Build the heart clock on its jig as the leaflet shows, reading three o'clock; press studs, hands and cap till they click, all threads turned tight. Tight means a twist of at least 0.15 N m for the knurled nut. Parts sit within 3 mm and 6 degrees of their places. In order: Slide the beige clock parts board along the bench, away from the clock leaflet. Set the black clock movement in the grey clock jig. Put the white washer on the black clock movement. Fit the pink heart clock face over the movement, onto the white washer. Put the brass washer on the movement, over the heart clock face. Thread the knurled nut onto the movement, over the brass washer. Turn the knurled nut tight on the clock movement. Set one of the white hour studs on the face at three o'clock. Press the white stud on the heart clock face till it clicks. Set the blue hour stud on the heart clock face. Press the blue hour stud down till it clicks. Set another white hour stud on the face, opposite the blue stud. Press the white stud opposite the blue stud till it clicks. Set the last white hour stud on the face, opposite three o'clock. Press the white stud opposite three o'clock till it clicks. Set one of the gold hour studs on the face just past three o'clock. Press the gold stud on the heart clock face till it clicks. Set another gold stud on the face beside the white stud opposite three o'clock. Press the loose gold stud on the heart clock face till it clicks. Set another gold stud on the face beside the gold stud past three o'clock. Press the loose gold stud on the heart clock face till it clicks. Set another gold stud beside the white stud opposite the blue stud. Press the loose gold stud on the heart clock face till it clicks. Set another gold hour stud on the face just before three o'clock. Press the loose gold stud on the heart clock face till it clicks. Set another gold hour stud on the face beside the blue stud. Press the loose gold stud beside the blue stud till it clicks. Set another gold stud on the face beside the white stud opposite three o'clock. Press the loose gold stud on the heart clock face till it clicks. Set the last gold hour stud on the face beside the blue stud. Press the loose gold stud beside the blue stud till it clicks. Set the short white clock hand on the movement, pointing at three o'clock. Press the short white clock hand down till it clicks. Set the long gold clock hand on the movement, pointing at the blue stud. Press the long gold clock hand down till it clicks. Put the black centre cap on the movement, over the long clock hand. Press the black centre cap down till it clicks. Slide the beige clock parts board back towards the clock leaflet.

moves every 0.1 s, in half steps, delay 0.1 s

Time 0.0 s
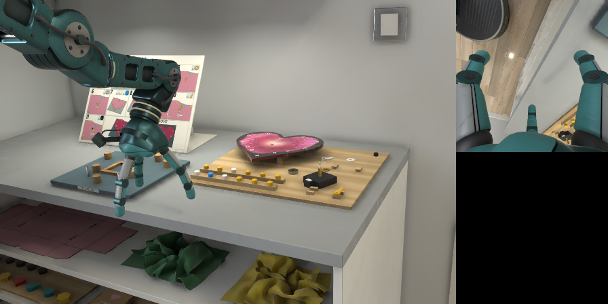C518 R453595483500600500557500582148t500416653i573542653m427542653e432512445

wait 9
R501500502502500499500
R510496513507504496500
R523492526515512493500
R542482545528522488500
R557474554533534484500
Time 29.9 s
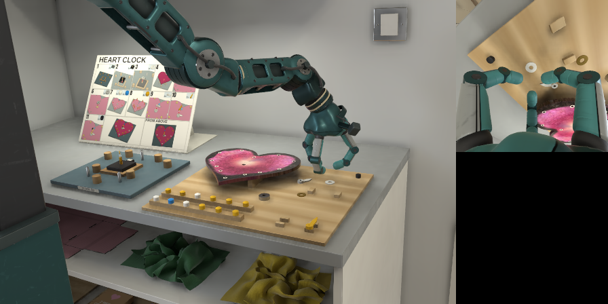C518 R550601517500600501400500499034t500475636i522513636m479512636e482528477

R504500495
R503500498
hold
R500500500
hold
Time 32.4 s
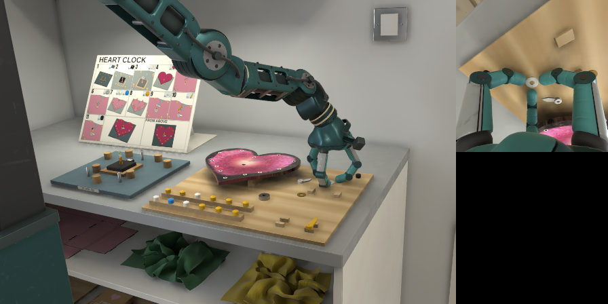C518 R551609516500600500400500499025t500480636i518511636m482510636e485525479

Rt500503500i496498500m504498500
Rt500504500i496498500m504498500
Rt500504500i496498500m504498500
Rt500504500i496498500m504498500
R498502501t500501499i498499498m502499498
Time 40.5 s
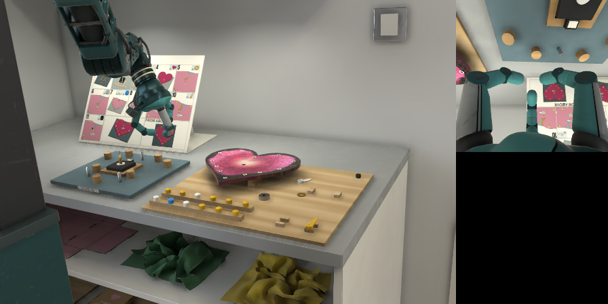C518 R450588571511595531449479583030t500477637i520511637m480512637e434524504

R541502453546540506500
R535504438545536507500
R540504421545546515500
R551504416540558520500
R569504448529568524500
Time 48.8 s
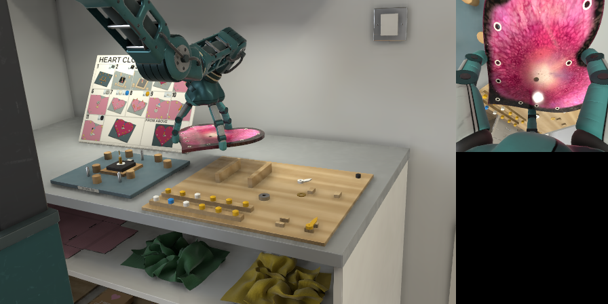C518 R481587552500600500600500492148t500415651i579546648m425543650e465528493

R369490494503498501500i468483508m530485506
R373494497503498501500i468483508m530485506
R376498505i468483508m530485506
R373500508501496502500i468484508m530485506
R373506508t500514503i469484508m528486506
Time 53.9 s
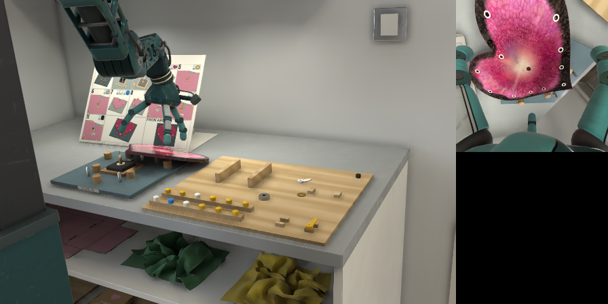C518 R445591569479595478441470425148t500398642i588551641m412551641e441525503

R494530490
R493526493
R494520494
R498514497
R499508498
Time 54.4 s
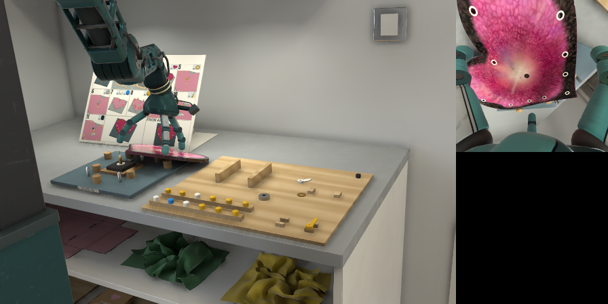C518 R443597567479595478441470425148t500398642i588551641m412551641e440527501

R499506498
hold
hold
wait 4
Rt500509506i495497504m505497504
Rt500515509i490494508m510494508
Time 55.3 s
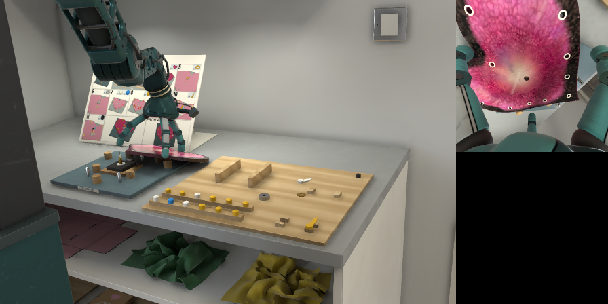C518 R443599567479595478441470425148t500398642i588551641m412551641e440527501

Rt500514509i489494508m510494508
Rt500499499i489494508m510494508
Rt500500499i498499501m502499501
R499500498500498500500t500510503i486492505m513492504
Rt500525507i475485506m527485505
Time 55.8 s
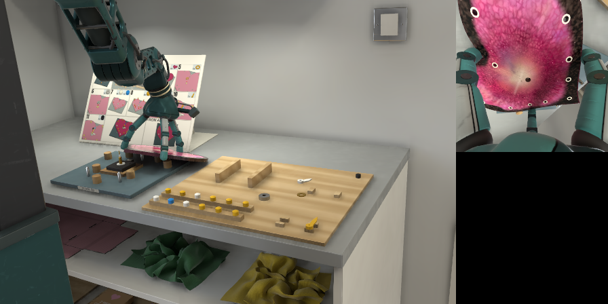C518 R443599567479595478441470425148t500406647i577545650m424544651e440527501

Rt500530508i468481507m533481506
Rt500530507i470482506
Ri471482506m531481505
Rt500528507i471482506m530481505
Rt500527507i474483506m528482505
Rt500522506i481487505m521485505
Rt500521506i483488505m518486505
R500498500i483488505m518486505
R500496500i484488505m517486505
R500494500t499520506i485488505m516486505
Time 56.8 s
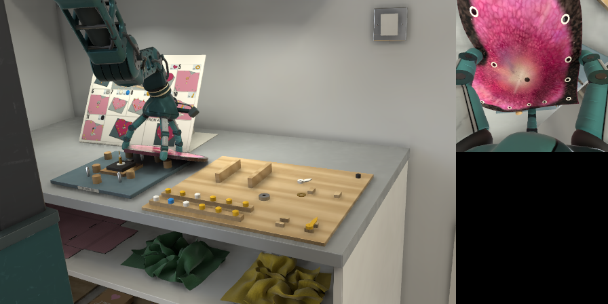C518 R443599567479595478441470425148t500408647i575543650m427542651e440527501

R500490500t499520506i486489505m516486505
R500486500i487489505m515486505
R500484500i487488505m515485505
R500486500t499521507i486488505m516485505
R501486502t499521507i486487505m516484505
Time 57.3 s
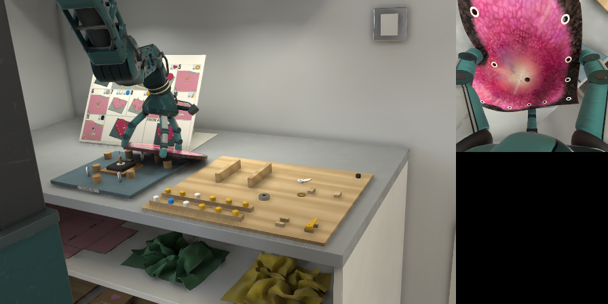C518 R443597567479595478441470425148t500408647i575543650m427542651e440527500

R500488500t499521507i486487505m516484505
R500492500t499523507i485486505m517483505
Rt499530507i477482506m525478505
Rt499532507i476480506m527476505
Rt499532507i476480506m528476505
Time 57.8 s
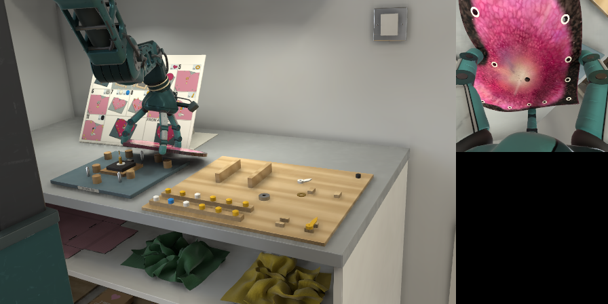C518 R443595567479595478442470425148t500409648i575543650m427542651e440528500

Rt499530507i476480506m528476505
Rt500518503i470483503m526485502
R501506497t500483497i516509497m478513497
Rt500478496
Rt500474494
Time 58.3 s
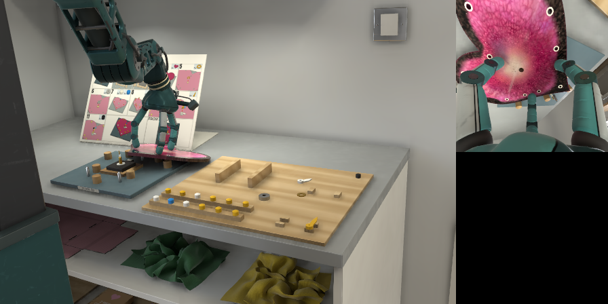C518 R443594567479596479441471424109t500431655i553530656m449529657e440528500

Rt500491498m487507496
Rm496502499
Rt500504502
Rt500504501
R504500502t500502501i503502500m498501500
R508500509502500499500t500495498i508505498m493504498
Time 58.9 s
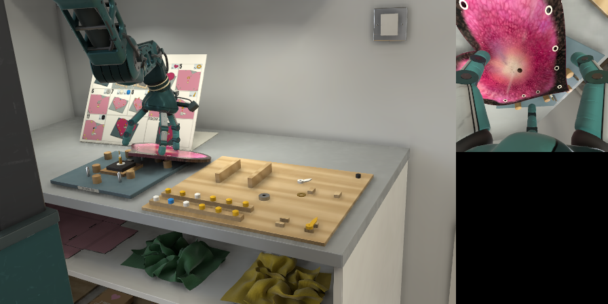C518 R443595567479595479441470425145t500417652i568539652m430540653e440528500

R512502516503500498500t500487493i512507494m489506494
R514506515503502498500t500483490i514508491m486508491
R512506511t500486491i512507491m488507491
R506502506503500501500
Rt500497498
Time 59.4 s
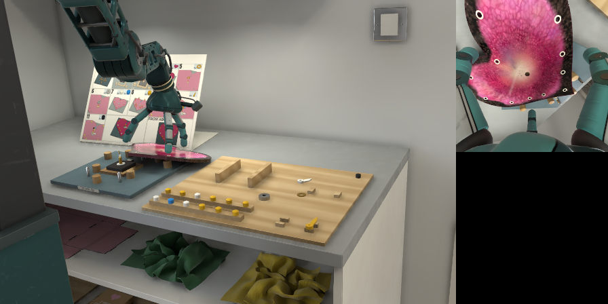C518 R445596570480596480441472424148t500403644i582547646m418547646e441525503

hold
hold
hold
hold
R499508498
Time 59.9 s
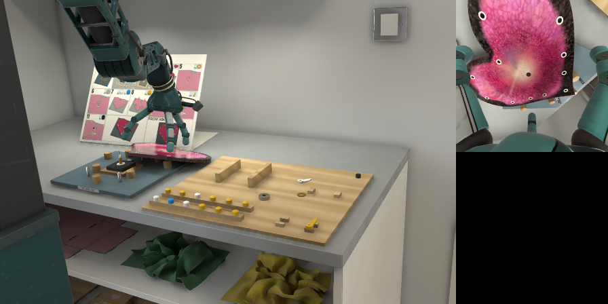C518 R446596570480596481441473424148t500398641i587550642m412551642e442525502

R496514498502502499500
R496518498
R496516498
R497512499502500499500
R497510499
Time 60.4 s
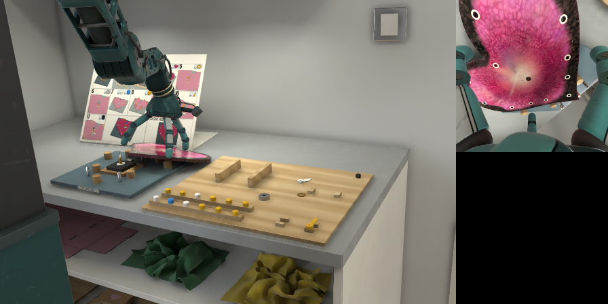C518 R445600570480596482440474424148t500398641i587551642m412551642e441526502

R499506498
hold
hold
R500500500
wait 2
Rt500504503i497498503m503498503
Rt500509507i493496506m508495506
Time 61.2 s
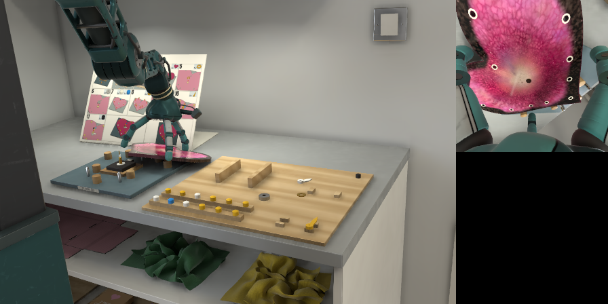C518 R445601569480597483440474424148t500398641i587550642m412551642e441526502

Rt500513508i489494508m511493508
Rt500512507i489493508m511493508
Rt500499499i498499501m501499501
Rt500503501i493496503m505497502
Rt500512503i481489506m517490505
Rt500522507i471483508m529483507
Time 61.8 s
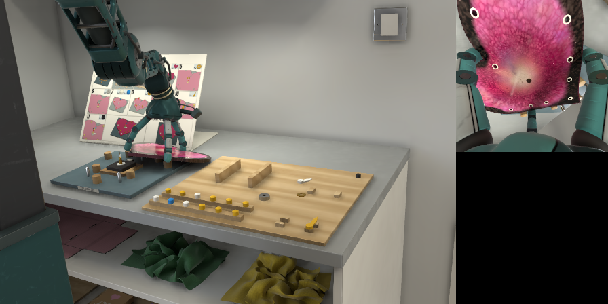C518 R445601569480597483440474424148t500408648i578545649m423544650e441526502

Rt500521506
Rt500521506i473484507m525485506
Ri474484507
Ri474484507
Ri474484507m524485506
hold
R500498500t500521506i474484507m524485506
R500494500i475484507m524485506
R500490500i475484507m524484506
R500486500i475483507m524484506
R500488500i475483507m524484506
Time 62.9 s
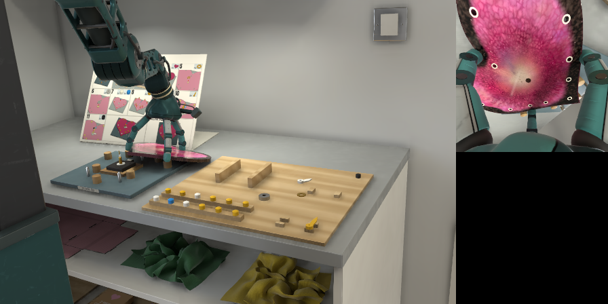C518 R445600569481597483440474424148t500409648i576544650m426543650e441527501

R500488500i475483507m524484506
R501490502t500522506i476483507m523484506
Ri476483507m523484506
R500496500i476483507m523483506
Ri476483507m523483506
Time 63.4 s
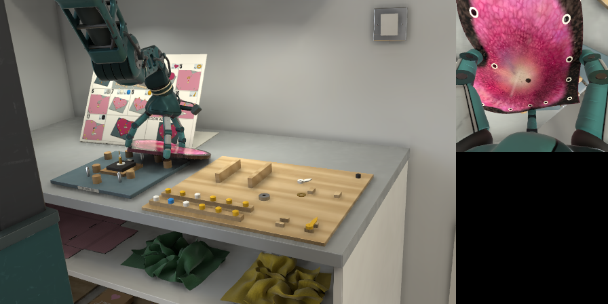C518 R445598570480597483440474424148t500409648i576544650m426543650e441527501

Ri476482507m523483506
Ri476482507m523483506
Ri476482507m523483506
Ri477482507m523483506
Ri477482506m523483506
Ri477482506m523482506
Ri477482506m523482506
Ri477482507m523482506
Ri477482507m522482506
R500496500i478481507m522482506
R499490498503498498500i478481507m522482506
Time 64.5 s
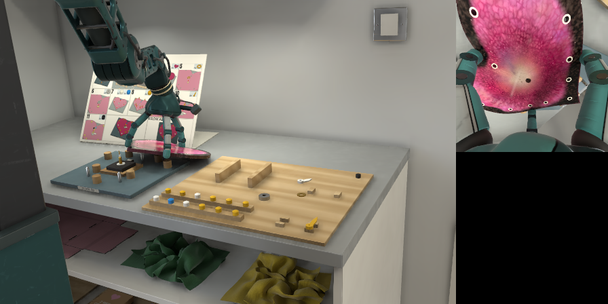C518 R445598570480597483440474424148t500409648i576544649m426543650e441527501

R492482495506496494500i478481507m522482506
R484472489508494490500i478481507m522481506
R476462484511492488500i478481507m522481506
R467460478515492486500t500523506i478481507m522481506
R461466475513492487500i478481507m522481506
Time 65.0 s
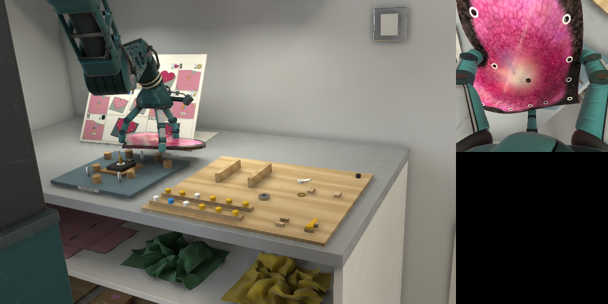C518 R442592568487598488442483420148t500410648i576544649m426543650e437533494

R453476470510492489500i478481507m522481506
R447488467507494493500t500522506i479481507m522481506
R443496465506496494500t500521506i480482507m520482506
R443500465506496494500t500519505i483483506m517483505
R450502470506496494500t500518505i484484506m516484505
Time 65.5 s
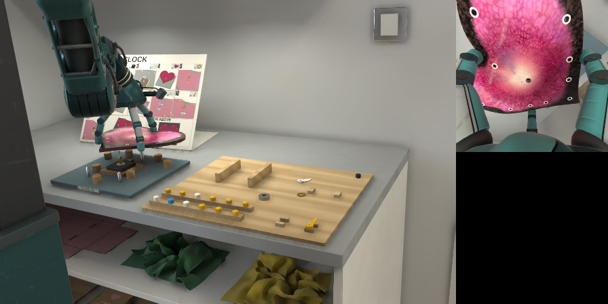C518 R429588560497600497446496416148t500410648i576544649m426543650e430541482

R461506475504498495500t500517505i486485505m514485505
R477510486t500516505i487485505m513486505
R491512494i488486505m512486505
R497508499i488486505m513486505
Rt500522506i481482506m519482505
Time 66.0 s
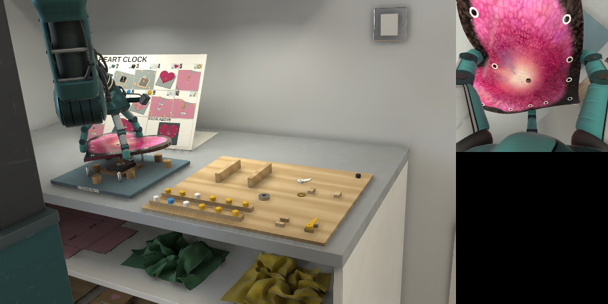C518 R420590554501600500447500415148t500409648i576544649m425543650e427543476

R500500500t500524507i480481507m520481506
Ri480481507m521481506
Rt500523506i480481507m521481506
Rt500522506i480481507m520481506
Ri480481507m520481506
Ri480481507m520481506
Ri480481507m520481506
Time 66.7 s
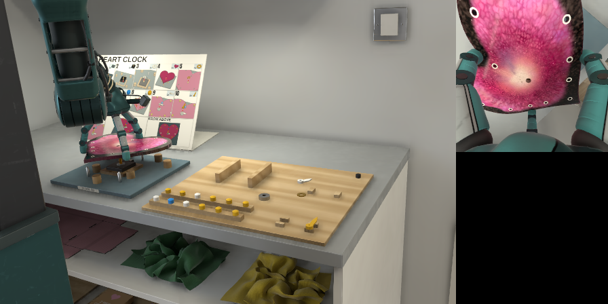C518 R420591554500600500447500415148t500410648i576544649m426543650e427543476

Rt500523506i480481507m520481506
Ri480481507m520481506
Ri480480507m520481506
Rt500522506i481480507m520481506
Ri481480507m520481506
R502498499i481480507m520481506
R502502499i481480507m520481506
R502514499i481480506m519481506
R502524499i481480506m519481506
R502516499i481480506m519481506
R500504500i481480506m519480506
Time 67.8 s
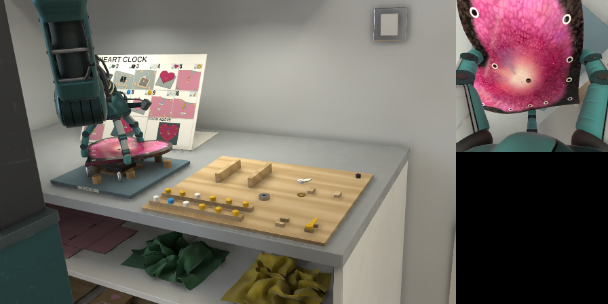C518 R420594554500600500447500415148t500410648i576544649m426543650e427543476

Ri482480507m519480506
R499496498502498499500t500519506i486483506m515483506
Rt500519505i487483505m514483505
Rt500523506i483481506m518481506
Rt500525506i482480506m519480506
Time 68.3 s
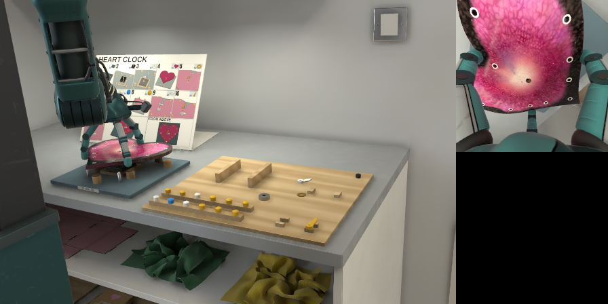C518 R420595554501600500448501415148t500410648i576544649m425543650e427543475

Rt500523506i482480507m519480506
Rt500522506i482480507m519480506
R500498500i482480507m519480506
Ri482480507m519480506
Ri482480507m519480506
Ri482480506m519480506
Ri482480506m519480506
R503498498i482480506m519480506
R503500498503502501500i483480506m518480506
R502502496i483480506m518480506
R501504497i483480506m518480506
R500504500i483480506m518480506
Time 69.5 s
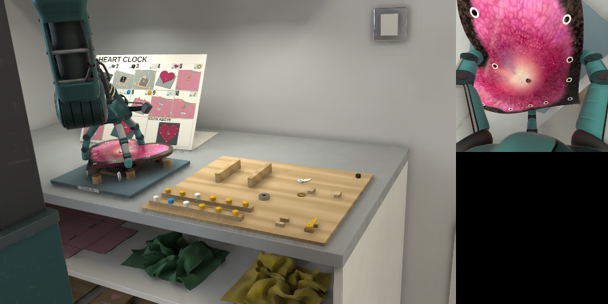C518 R421596554500600501447501415148t500410648i576544649m425543650e428544475

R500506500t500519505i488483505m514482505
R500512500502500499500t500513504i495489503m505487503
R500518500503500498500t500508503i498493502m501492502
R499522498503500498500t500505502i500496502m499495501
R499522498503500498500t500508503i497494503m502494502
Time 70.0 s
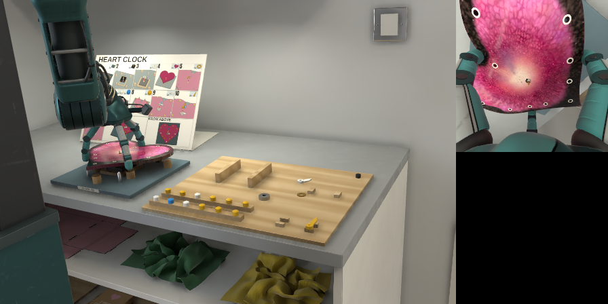C518 R421597554501600503447503415148t500410648i577544648m425543649e428544474

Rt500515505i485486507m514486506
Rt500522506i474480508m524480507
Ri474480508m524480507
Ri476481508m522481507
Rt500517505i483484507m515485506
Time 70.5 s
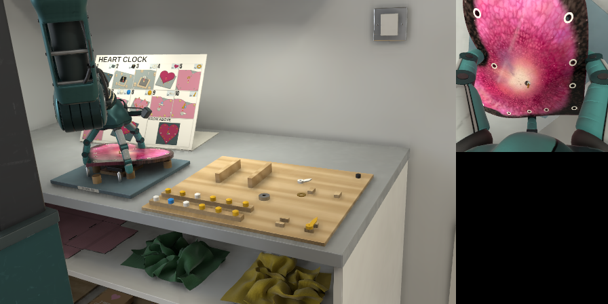C518 R420599554502600505447505415148t500410648i576544649m427542650e428544473

R502500499497500499500t500514504i487487506m511487505
R502492499496498500500t500511504i491489505m507490504
R500486500496500500500t500507503i497493503m502493502
R500482500497500502500t500505502i500495502m498496501
R500486500t500513504i491490505m507490504
R500490500t500521505i479482507m520482506
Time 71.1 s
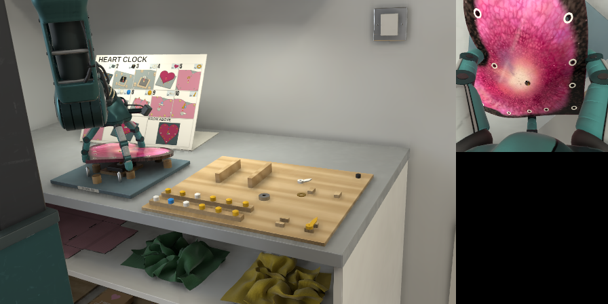C518 R420597554501600502448502415148t500409648i578545648m424544649e428544474

Rt500522506i476480507m523480507
R500496500500500500500i477480507m522481507
Rt500520505i480482506m518483506
Rt500516505i486485506m513486505
Rt500510503i494491503m505491503
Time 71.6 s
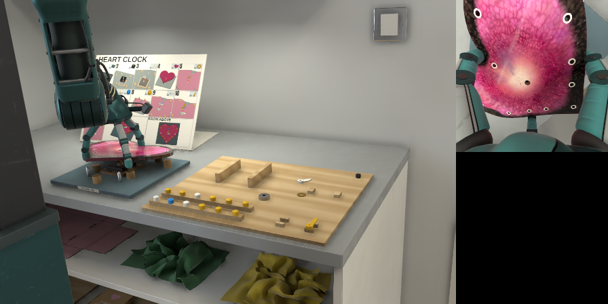C518 R421596554500600501448501415148t500410648i576544649m427542650e428544475

Rt500507502i499494502m500494501
Rt500504501i500496501m498497500
Rt500512504i492490505m507491504
Rt500520506i479483507m519483507
Rt500523506i476480507m523480507
Rt500522506i477481507m522481507
Rt500518506i483484507m516484506
R499500498501500494500t500515505i488487506m511487505
R496500498504500491500t500512504i492489504m507490504
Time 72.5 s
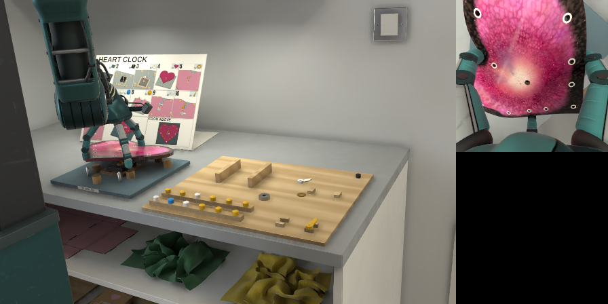C518 R421596554501600501448501415148t500409648i576544649m427542650e428544475

R497500499506500491500t500508502i497493502m502493502
R499502498510500494500t500516505i488486505m511487505
R501504497510500494500t500523506i479481507m520481506
R501504497508500495500t500524506i478481507m521480506
R499502498507500496500t500522506i479481507m521481506
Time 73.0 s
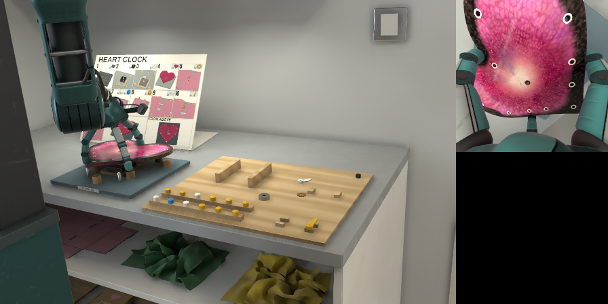C518 R420597554508599508448511415148t500410648i576544649m426542650e427545472

R500502500506500499500t500516505i487485506m512486505
Rt501511504i494490504m504491504
R502500499502500499500t501507502i498494502m499494501
R499498498t501504501i500496501m498496500
R499498498t500512504i491490504m508490504
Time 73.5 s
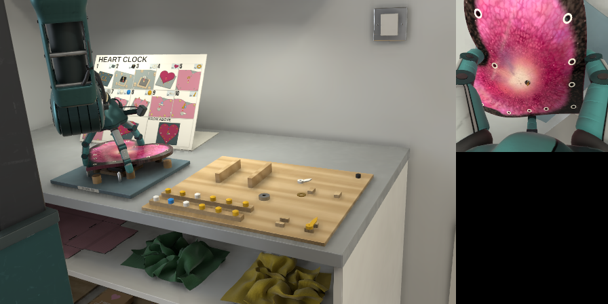C518 R420598554509599511448514416148t500409648i577544649m424544649e427545470

Rt500520506i480483507m520482507
Rt500523506i476481507m523480507
Ri477481507m522481506
Rt500518505i483484506m516484505
Rt501514505i488487506m510487505
Rt501511503i493490504m505491503
Rt501507502i498494502m500494501
Rt501505501i500496501m498496500
Rt501513504i492490504m507490504
Rt500521506i480483507m519483507
R499496498502500499500t501518506i481484507m518483507
Rt501516505i484485506m515485505
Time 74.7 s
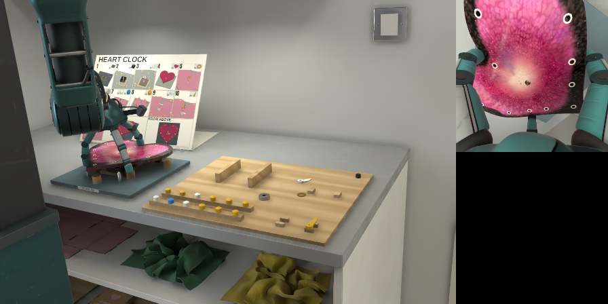C518 R420598554509599511448514416148t500410648i576544649m426543650e427545470

R501498497t501514505i488487506m511487505
R501500497t501513504i490488505m508489504
R499502498t501511504i493490504m505490503
R501506502t500498501i500500502m498501501
hold
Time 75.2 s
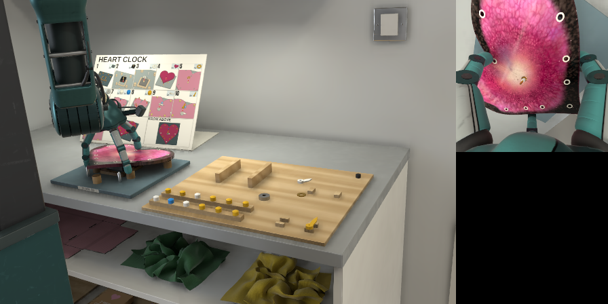C518 R420598553510599512448515416145t500421652i571541651m430540652e427546469

Rm498501501
R501500502t500499500
Ri497498502m502499502
R500500500i496498502m503498502
Rm504498502
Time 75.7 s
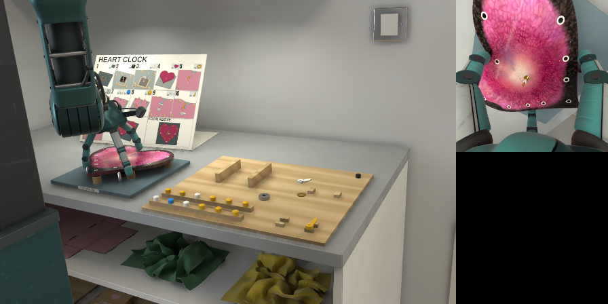C518 R420599554510599512448515416148t500417652i575543652m425543651e427546469

Ri496497502m505497502
Ri495497502
Rm505497502
Rt500496498i499499500m501499500
R501498502t500490495i505503496m495503496
R501496502t500487493i510506492m490506492
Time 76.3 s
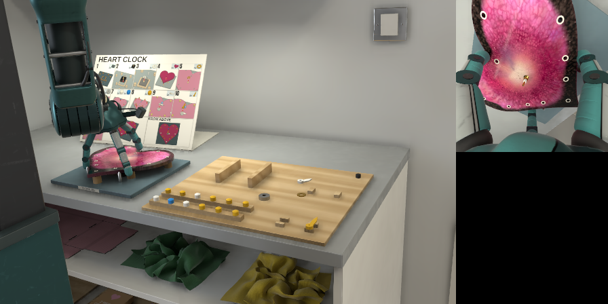C518 R420599553510599512449515416148t500414651i574543652m425543652e427546469

Rt500490494i511506491m489506491
R500498500i507504495m493504495
Rm498501498
R501494497
R501490497497500502500i499500501
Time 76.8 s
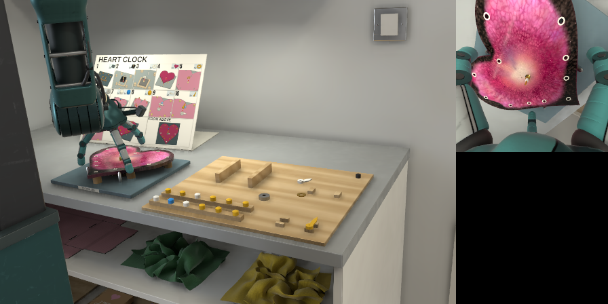C518 R420598554510599512448515416148t500402644i585549644m416549644e427546470

R500484500493500504500
R501478502491500508500
R501478502486500511500
R502482503486500511500
R501486502489500509500
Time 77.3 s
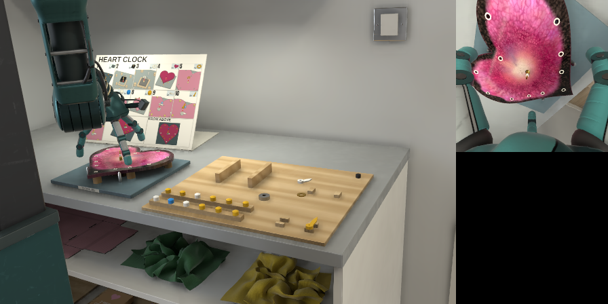C518 R420593554503600504448504415148t500402644i584549645m416548644e427544473

hold
hold
R502500499
hold
hold
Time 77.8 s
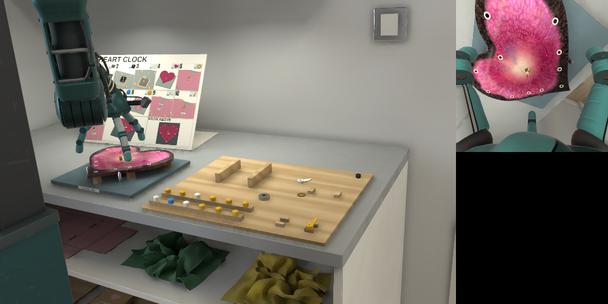C518 R420592554500600500448500415148t500402644i584549645m416548644e428543475

hold
Rt500502501i499499500m501500501
Rt500505504i496498503m504498504
Rt500509506i492496505m508496506
Rt500511507i491495507m510494507
Ri492495506
Ri495497503
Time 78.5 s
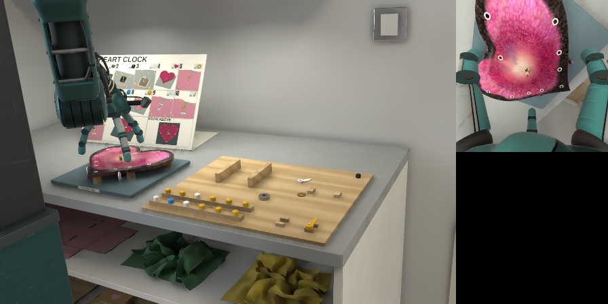C518 R420592554500600500448500415148t500411650i578545649m422545649e428543475

Rt500502501
Rt500501500
Rt500501500i499499500m502499501
R510498494500504500500t500507500i494497500m507496501
R525494487500508500500t500512500i490494500m511493500
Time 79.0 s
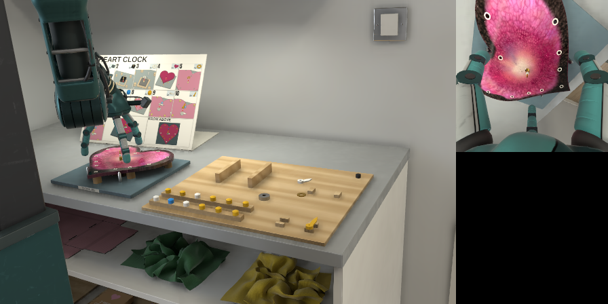C518 R420592553500600500448500415148t500416653i572542652m428542652e428543475

R539492483500510500500t500511500i490494500m510494500
R547490478500512500500t500508500i490494500m509495500
R552492474500514500500t500505500i490494500m510494500
R553492476500516500500t500505500i490494500m510494500
R551492475499516498500t500506500i490494500m510494500
